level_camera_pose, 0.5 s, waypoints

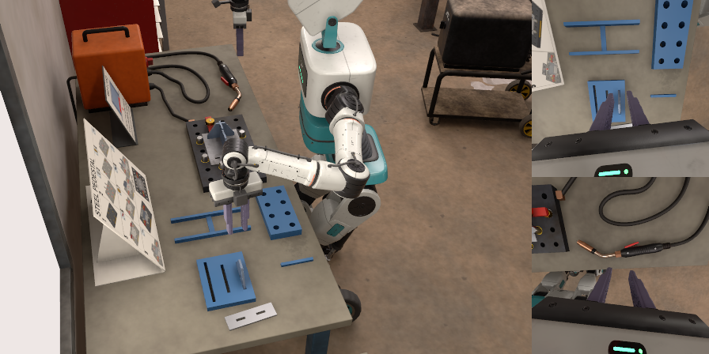R -79 1130 2001, 0 100 0, -6 0 100, 40. L -59 1167 1111, 0 100 1, 93 0 36, 30. Base. Camera 1308, 1 66 75, 100 -2 0
R480783750500600500494500600040 L485792528500600501593500536030 B500500500

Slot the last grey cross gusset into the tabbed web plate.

L487800516500600500597500526030
